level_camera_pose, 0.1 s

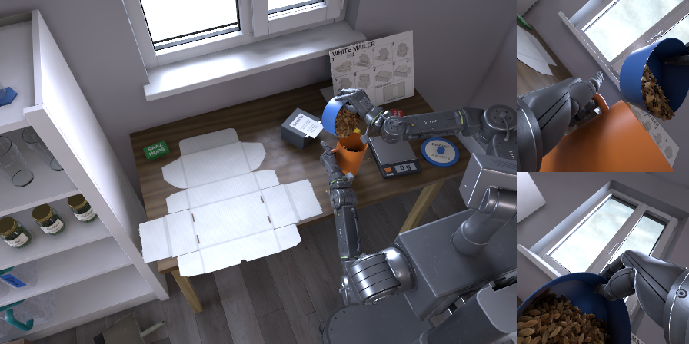R 229 958 948, -61 50 62, -35 -87 36, 0, tips 13 33 104, 18 43 106, 4 43 105, -10 40 103, -24 40 92. L 238 1130 899, 46 -13 88, 89 7 -45, 0, tips 45 -84 65, 19 -38 47, 4 -37 44, -10 -35 40, -24 -36 47. Base. Camera 1261, -3 82 57, 100 3 0
R557740487439550562465413536000t500500500i500500500m500500500r500500500l500500500 L560782475546487588589507455000t500500500i500500500m500500500r500500500l500500500 B500500500

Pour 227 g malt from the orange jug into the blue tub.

R556740488441555560462416539000t503529485i498481490m500496498r501496498 Lt501500500i501499501m500498501r500499500
